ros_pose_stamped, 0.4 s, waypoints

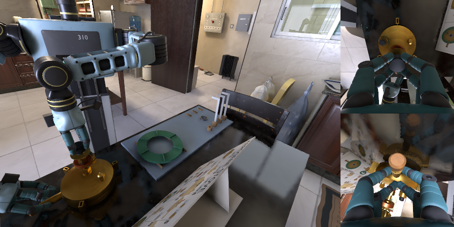R 494 -132 818, -5 78 -63, -88 -33 -34, 14, tips 18 -16 130, 19 14 130, -19 5 130, -19 -5 130. L 463 -21 967, 0 1 -100, 94 33 0, 13, tips 19 15 131, 19 -14 130, -19 -15 130, -19 15 130. Base. Camera 892 77 1302, -78 37 -51, 40 92 5
right_pose: {position: {x: 0.4938, y: -0.1315, z: 0.8181}, orientation: {x: -0.780, y: 0.453, z: 0.242, w: 0.358}}
right_gripper: {position: 0.0145}
right_thumb: {thumb_x: 0.0182, thumb_y: -0.0162, thumb_z: 0.1304}
right_index: {index_x: 0.0186, index_y: 0.0145, index_z: 0.1303}
right_middle: {middle_x: -0.0186, middle_y: 0.0053, middle_z: 0.1301}
right_ring: {ring_x: -0.0186, ring_y: -0.0049, ring_z: 0.1303}
left_pose: {position: {x: 0.4635, y: -0.0213, z: 0.9673}, orientation: {x: -0.580, y: -0.815, z: -0.002, w: 0.003}}
left_gripper: {position: 0.0127}
left_thumb: {thumb_x: 0.0189, thumb_y: 0.0145, thumb_z: 0.1305}
left_index: {index_x: 0.0186, index_y: -0.0143, index_z: 0.1304}
left_middle: {middle_x: -0.0186, middle_y: -0.0146, middle_z: 0.1303}
left_ring: {ring_x: -0.0186, ring_y: 0.0154, ring_z: 0.1301}
base: {forward: 0.0000, left: 0.0000, turn_left: 0.000}

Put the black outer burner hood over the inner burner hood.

right_pose: {position: {x: 0.4938, y: -0.1319, z: 0.8183}, orientation: {x: -0.780, y: 0.453, z: 0.242, w: 0.357}}
right_gripper: {position: 0.0000}
right_thumb: {thumb_x: 0.0181, thumb_y: -0.0032, thumb_z: 0.1254}
right_index: {index_x: 0.0196, index_y: -0.0075, index_z: 0.1193}
right_middle: {middle_x: -0.0186, middle_y: -0.0160, middle_z: 0.1179}
right_ring: {ring_x: -0.0186, ring_y: 0.0167, ring_z: 0.1179}
left_pose: {position: {x: 0.4630, y: -0.0214, z: 0.9556}, orientation: {x: -0.580, y: -0.815, z: -0.002, w: 0.003}}
left_gripper: {position: 0.0003}
left_thumb: {thumb_x: 0.0179, thumb_y: 0.0095, thumb_z: 0.1285}
left_index: {index_x: 0.0191, index_y: -0.0084, index_z: 0.1285}
left_middle: {middle_x: -0.0176, middle_y: -0.0096, middle_z: 0.1283}
left_ring: {ring_x: -0.0176, ring_y: 0.0104, ring_z: 0.1291}
base: {forward: -0.0001, left: -0.0001, turn_left: 0.000}
